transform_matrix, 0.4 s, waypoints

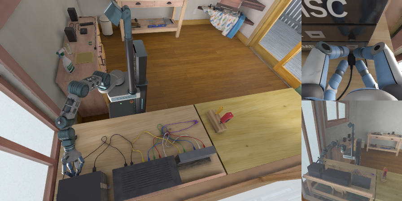R 407 743 78, 1 76 -65, 70 -47 -54, 27, tips 0 -21 156, 18 0 155, 0 25 157, -25 0 157. Base. Camera 33 959 1083, -19 -54 -82, -97 25 7
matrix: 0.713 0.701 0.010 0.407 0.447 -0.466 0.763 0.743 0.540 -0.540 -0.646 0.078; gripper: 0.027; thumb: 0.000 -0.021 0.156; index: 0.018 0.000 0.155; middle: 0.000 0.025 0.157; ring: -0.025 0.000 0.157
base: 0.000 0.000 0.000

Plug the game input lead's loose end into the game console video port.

matrix: 0.713 0.701 0.011 0.406 0.447 -0.467 0.763 0.747 0.540 -0.539 -0.646 0.078; gripper: 0.012; middle: 0.000 0.020 0.155; ring: -0.020 0.000 0.155
